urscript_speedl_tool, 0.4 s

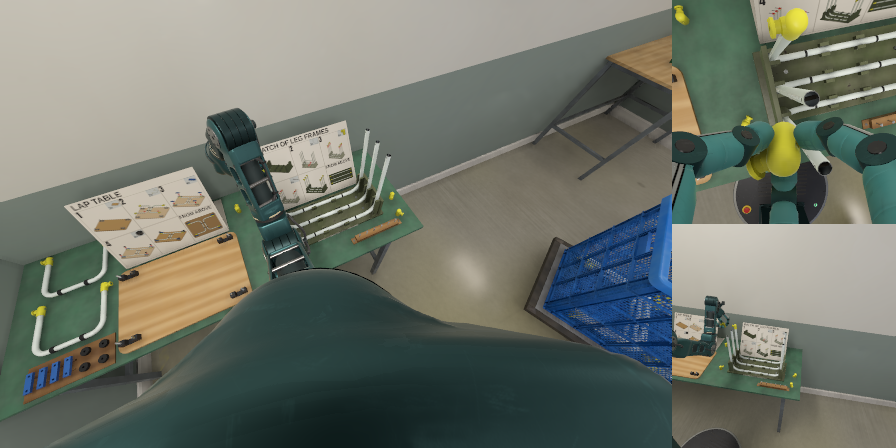R -237 485 430, 7 95 30, 96 1 -27, 15, tips 0 -17 152, 14 8 152, -12 7 152. Base. Camera 899, 0 87 49, 100 0 0

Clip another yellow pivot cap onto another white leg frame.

speedl(in_tool([0.064, 0.036, 0.036, -0.12, -0.61, 0.63]), a=5)
rq_move(255)
set_thumb([0.000, 0.000, 0.000])
set_index([0.000, 0.000, 0.000])
set_middle([0.000, 0.000, 0.000])
set_base([0.000, 0.000, 0.000])
